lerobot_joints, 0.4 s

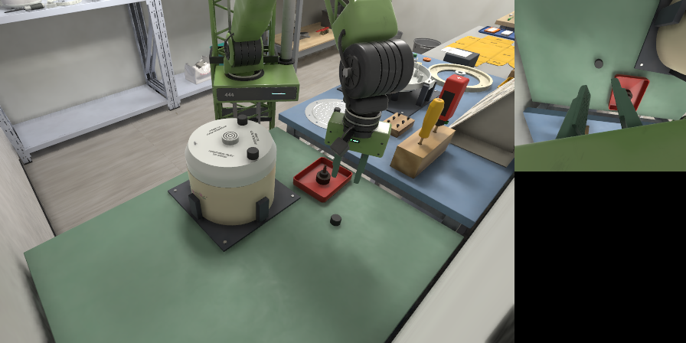R joints -14 38 94 0 48 41, 866 205 141, 0 0 -100, -45 -89 1, 36. Torso joints 568. Base. Camera 1347 -14 585, -75 4 -66, 5 100 0
{"j1.pos": -14.3, "j2.pos": 38.0, "j3.pos": 94.3, "j4.pos": -0.2, "j5.pos": 48.0, "j6.pos": 41.0, "grip.pos": 35, "t1.pos": 568.3, "forward.pos": 0.0, "left.pos": 0.0, "turn_left.pos": 0.0}

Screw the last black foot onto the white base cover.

{"j1.pos": -14.4, "j2.pos": 43.2, "j3.pos": 97.5, "j4.pos": 0.1, "j5.pos": 39.4, "j6.pos": 17.9, "grip.pos": 35, "t1.pos": 568.5, "forward.pos": 0.1, "left.pos": -0.1, "turn_left.pos": 0.0}
